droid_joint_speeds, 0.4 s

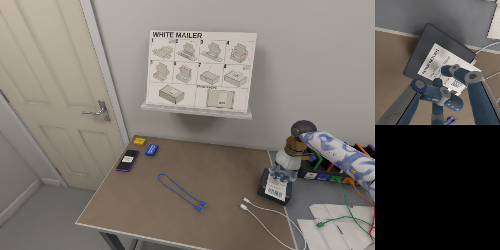R joints 64 66 86 91 114 -85 45, 536 -149 110, 0 0 -100, -94 33 0, 23, tips 0 29 102, 13 8 146, -13 8 146. Torso joints 530. Base. Camera 26 165 720, 79 13 -60, 17 -99 0

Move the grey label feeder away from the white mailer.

[0.00, 0.01, -0.01, 0.00, -0.01, 0.01, 0.00, 0.84, 0.000, 0.000, 0.000, 0.000, 0.000, 0.000, 0.000, 0.000, 0.000, 0.000, 0.000, 0.000, 0.000]
